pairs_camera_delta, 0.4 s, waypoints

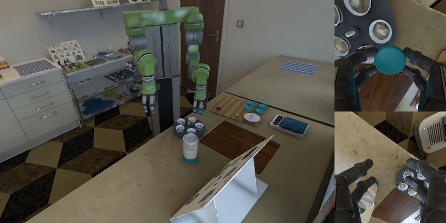R -83 -25 1022, 5 84 54, 16 -54 82, 57, tips 18 -37 146, 18 36 147, -18 36 147, -18 -36 147. L 204 -7 1211, 5 84 54, 47 -50 73, 42, tips 19 29 146, 18 -29 146, -18 -30 146, -18 29 146. Base. Camera 759, -5 -84 -54

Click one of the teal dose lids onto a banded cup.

R: position x=+0 y=+0 z=+0 grip=+1 thumb thumb_x=+0 thumb_y=+0 thumb_z=+0 index index_x=+0 index_y=+0 index_z=+0 middle middle_x=+0 middle_y=+0 middle_z=+0 ring ring_x=+0 ring_y=+0 ring_z=+0 | L: position x=-34 y=+0 z=-10 rotation rx=-0.2 ry=-2.0 rz=-0.7 grip=-14 thumb thumb_x=+0 thumb_y=-10 thumb_z=-3 index index_x=+0 index_y=+14 index_z=-3 middle middle_x=+0 middle_y=+17 middle_z=-5 ring ring_x=+0 ring_y=-16 ring_z=-4 | base forward=+0 left=+0 turn_left=+0.0
